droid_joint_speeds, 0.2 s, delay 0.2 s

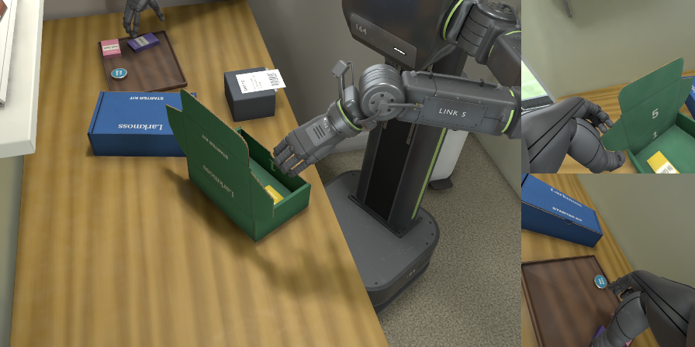R joints 69 101 -82 92 104 -44 -18, 411 -571 109, -5 0 -100, 100 8 -5, 81, tips 12 -10 103, 18 89 104, 3 89 105, -11 90 102, -24 88 86. L joints 106 56 -96 104 91 -52 51, 558 151 266, -7 -42 -91, -99 14 0, 36, tips 12 -15 104, 18 -64 105, 4 -64 105, -10 -64 102, -23 -66 92. Torso joints 708. Base. Camera 1058 618 958, -45 -50 -74, -75 66 1

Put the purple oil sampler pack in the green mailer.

[-0.06, -0.12, -0.29, -0.33, 0.40, 0.35, -0.37, 0.00, 0.000, 0.000, 0.000, 0.000, 0.000, 0.000, 0.000, 0.000, 0.000, 0.000, 0.000, 0.000, 0.000, 0.000, 0.000, 0.00, 0.00, 0.00, 0.00, 0.00, 0.00, 0.00, 0.55, 0.000, 0.000, 0.000, 0.000, 0.000, 0.000, 0.000, 0.000, 0.000, 0.000, 0.000, 0.000, 0.000, 0.000, 0.000, 0.000, 0.000, 0.000, 0.00]
